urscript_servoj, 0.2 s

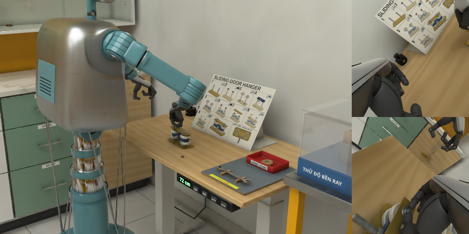R joints 57 34 -80 90 79 -46 -36, 435 -69 68, 0 -1 -100, 12 99 -1, 2, tips 18 33 106, 18 57 107, 7 43 71. L joints 55 59 -78 125 29 -59 57, 428 194 142, 0 0 -100, -94 34 0, 27, tips 16 -18 106, 17 -76 107, 6 -44 74. Torso joints 323. Base. Camera -743 -1645 749, 57 76 -31, 80 -60 0
servoj([1.0015, 0.5930, -1.4004, 1.5757, 1.3706, -0.8011, -0.6348]) # right
rq_move(249) # right
set_thumb([0.018, 0.033, 0.106]) # right
set_index([0.018, 0.057, 0.107]) # right
set_middle([0.007, 0.043, 0.071]) # right
servoj([0.9589, 1.0287, -1.3601, 2.1811, 0.4977, -1.0221, 0.9878]) # left
rq_move(183) # left
set_thumb([0.016, -0.018, 0.106]) # left
set_index([0.017, -0.076, 0.107]) # left
set_middle([0.006, -0.044, 0.074]) # left
set_torso([0.323])
set_base([0.000, 0.000, 0.0000])

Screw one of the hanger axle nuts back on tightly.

servoj([0.7807, 0.6072, -1.1875, 1.7377, 0.8724, -0.8555, -0.0480]) # right
rq_move(254) # right
set_thumb([0.018, 0.035, 0.105]) # right
set_index([0.018, 0.056, 0.106]) # right
set_middle([0.007, 0.043, 0.068]) # right
servoj([0.9597, 1.0302, -1.3595, 2.1820, 0.4993, -1.0215, 0.9871]) # left
set_index([0.016, -0.077, 0.108]) # left
